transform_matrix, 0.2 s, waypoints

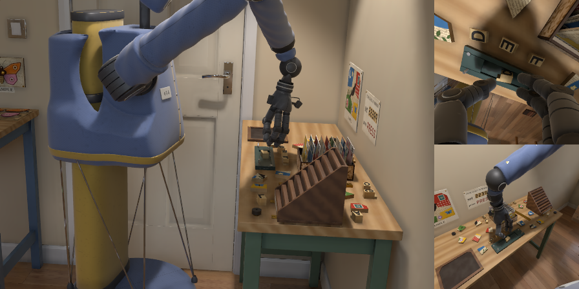R 540 -12 895, -19 -12 -97, 55 -83 0, 38, tips 0 -31 177, 15 30 178, -15 30 178. Base. Camera 825 -1874 1414, -24 93 -28, 97 26 3
matrix: 0.812 0.553 -0.187 0.540 0.539 -0.833 -0.124 -0.012 -0.224 0.000 -0.974 0.895; gripper: 0.038; thumb: 0.000 -0.031 0.177; index: 0.015 0.030 0.178; middle: -0.015 0.030 0.178
base: 0.000 0.000 0.000

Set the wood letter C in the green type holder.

matrix: 0.803 0.567 -0.184 0.540 0.553 -0.824 -0.124 -0.012 -0.222 -0.002 -0.975 0.893; thumb: 0.000 -0.031 0.176; index: 0.015 0.029 0.178
